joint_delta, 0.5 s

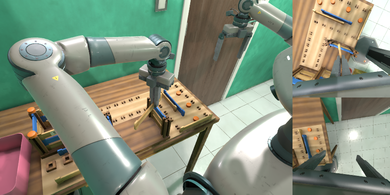R joints 106 72 -81 102 -80 112 -126, 506 -499 264, 0 0 -100, -37 -93 0, 128. L joints 113 16 -98 113 110 -80 28, 475 -10 200, 0 0 -100, -91 -42 0, 6. Torso joints 629. Camera 61 303 713, 62 -40 -68, -54 -84 1

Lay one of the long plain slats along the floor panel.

R500500500500499500500500 L488549540616493481322494
